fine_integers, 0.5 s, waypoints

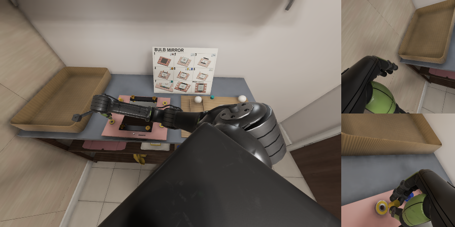R 574 -47 78, 0 0 -100, 99 -11 0, 6, tips 15 35 124, 24 56 126, 6 56 125, -10 43 56, -22 42 51. L 442 274 450, 0 0 -100, -100 0 0, 96, tips 15 12 123, 21 -106 124, 4 -106 125, -13 -107 122, -28 -104 102. Base. Head -44 55. Camera 75 -48 620, 41 -40 -82, -69 -72 0
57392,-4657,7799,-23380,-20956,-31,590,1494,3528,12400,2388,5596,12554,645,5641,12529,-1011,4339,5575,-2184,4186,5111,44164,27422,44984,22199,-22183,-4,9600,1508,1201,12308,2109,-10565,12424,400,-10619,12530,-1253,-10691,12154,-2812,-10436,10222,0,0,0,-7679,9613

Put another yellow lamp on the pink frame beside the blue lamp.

57103,-3906,6184,-23562,-21106,-16,0,1609,5109,11794,2191,4802,12273,603,4881,12173,-1025,4369,5553,-2138,4158,5149,44187,27345,44992,22229,-22221,-44,9600,1508,1201,12308,2109,-10565,12424,400,-10618,12530,-1252,-10691,12154,-2812,-10436,10222,0,17,3,-7653,9605
